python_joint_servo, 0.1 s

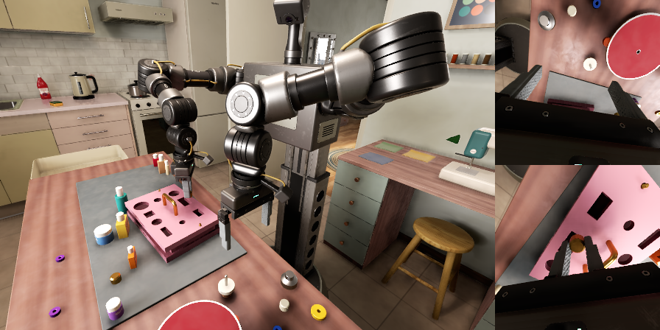R joints 97 11 -111 106 -70 2 -137, 465 -85 964, -1 -1 -100, 62 78 -1, 24. L joints 113 35 -120 110 -68 12 73, 500 270 1042, 0 0 -100, 100 0 0, 110. Torso joints 808. Base. Camera 788 588 1413, -60 -67 -43, -75 66 2
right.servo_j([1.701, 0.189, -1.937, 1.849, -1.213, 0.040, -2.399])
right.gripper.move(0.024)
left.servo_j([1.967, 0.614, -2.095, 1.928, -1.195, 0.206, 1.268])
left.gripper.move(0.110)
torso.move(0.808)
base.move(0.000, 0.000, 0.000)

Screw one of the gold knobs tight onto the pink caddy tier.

right.servo_j([1.701, 0.041, -1.938, 1.686, -1.196, 0.089, -2.612])
right.gripper.move(0.015)
